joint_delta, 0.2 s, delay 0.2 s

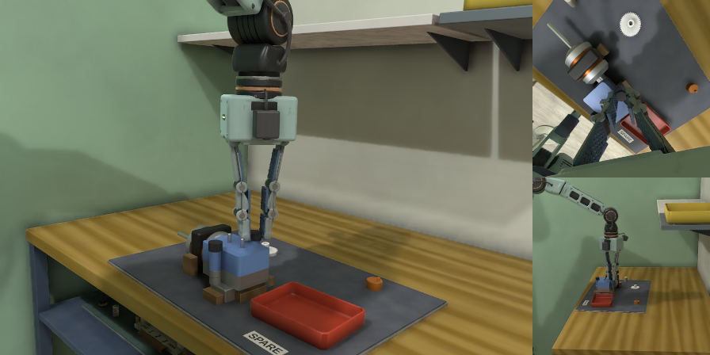R joints -32 32 -19 90 11 60 127, 536 162 95, 0 -1 -100, 89 -46 0, 18. Torso joints 301. Base. Camera 95 -313 288, 68 71 -19, 72 -69 3

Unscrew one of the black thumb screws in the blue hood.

R583493614497432497031495
